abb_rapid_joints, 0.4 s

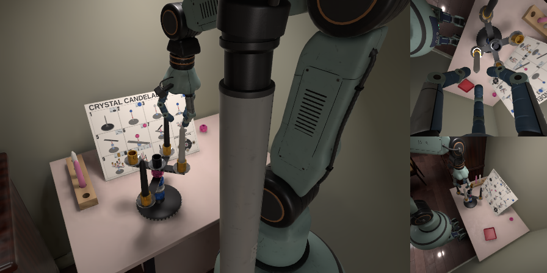R joints -1 -15 121 0 66 14, 298 3 381, 2 0 -100, 97 -23 2, 35, tips 0 -25 146, 22 13 147, -22 13 146. Torso joints 273. Base. Camera -165 403 769, 54 -59 -59, -70 -71 7
MoveAbsJ [-0.9,-15.4,120.9,-0.3,65.6,14.1], vmax, fine, tool0;
g_MoveTo 35.3;
Set_thumb [0.0,-25.5,146.2];
Set_index [22.4,12.9,146.7];
Set_middle [-22.1,13.1,146.5];
Set_torso [273.4];
Set_base [0.0,0.0,0.0];

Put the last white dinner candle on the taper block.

MoveAbsJ [-0.2,-15.5,122.2,-0.5,64.8,13.6], vmax, fine, tool0;
g_MoveTo 35.5;
Set_thumb [0.0,-25.5,146.1];
Set_index [22.4,13.0,146.6];
Set_middle [-22.2,13.2,146.4];
